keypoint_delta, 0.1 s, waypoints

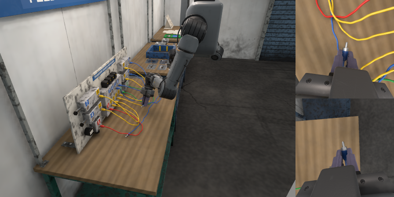R 216 701 1734, 4 92 39, 99 0 -11, 14. L -38 775 1275, -26 93 -27, -73 0 68, 14. Base. Camera 871, -1 49 87, 100 2 0

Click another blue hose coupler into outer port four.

R486482477499500496471500506 L508471492505501498481501514 B501500499
